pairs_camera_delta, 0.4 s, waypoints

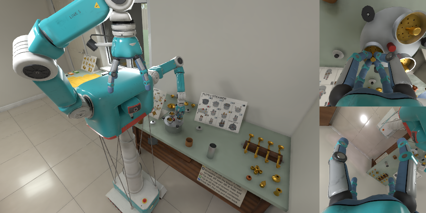R -91 -79 454, 0 83 55, 61 -44 66, 126, tips 0 -73 123, 72 0 123, 0 72 123, -72 0 123. L 184 92 1350, 1 84 55, -94 20 -29, 8, tips 0 12 123, 11 0 123, 0 -9 123, -9 0 123. Base. Camera 970, 0 -84 -55

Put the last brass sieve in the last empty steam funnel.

R: position x=+0 y=+0 z=+0 thumb thumb_x=+0 thumb_y=+0 thumb_z=+0 index index_x=+0 index_y=+0 index_z=+0 middle middle_x=+0 middle_y=+0 middle_z=+0 ring ring_x=+0 ring_y=+0 ring_z=+0 | L: position x=+0 y=+1 z=+1 grip=+17 thumb thumb_x=+0 thumb_y=+10 thumb_z=-1 index index_x=+10 index_y=+0 index_z=-1 middle middle_x=+0 middle_y=-11 middle_z=-1 ring ring_x=-12 ring_y=+0 ring_z=-1 | base forward=+0 left=+0 turn_left=+0.0
